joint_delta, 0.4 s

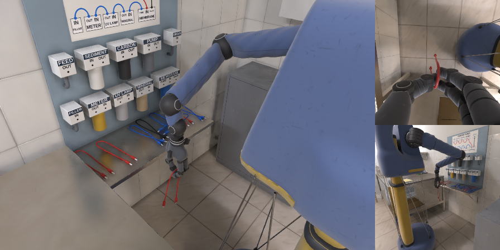R joints 74 8 -112 107 -72 -23 4, 499 114 783, 0 0 -100, -100 -8 0, 0, tips 0 -6 176, 15 7 177, -15 6 177. Torso joints 838. Base. Camera -124 678 1644, 58 -58 -57, -69 -73 4

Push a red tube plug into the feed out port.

R493500497494505495493500t500504498i500497499m500498499 T543 B500500500
